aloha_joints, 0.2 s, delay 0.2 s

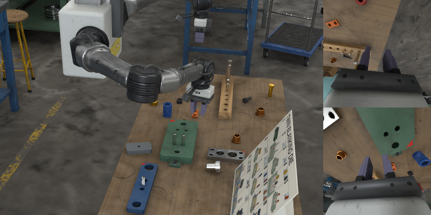R joints 95 50 -103 115 89 -80 -9, 468 -221 108, 0 0 -100, -96 26 0, 28. L joints 100 61 -91 123 99 -94 62, 424 276 208, 0 1 -100, 0 100 1, 34. Torso joints 309. Base. Camera 547 -1825 1003, -12 87 -49, 99 15 3
[1.752, 1.068, -1.591, 2.146, 1.720, -1.646, 1.082, 0.36, 1.665, 0.865, -1.798, 2.011, 1.560, -1.404, -0.165, 0.30, 0.309, 0.000, 0.000, 0.000]

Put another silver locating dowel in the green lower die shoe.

[1.750, 1.070, -1.592, 2.147, 1.717, -1.644, 1.082, 0.36, 1.638, 0.598, -1.760, 1.849, 1.583, -1.407, -0.061, 0.30, 0.310, 0.000, 0.000, 0.000]
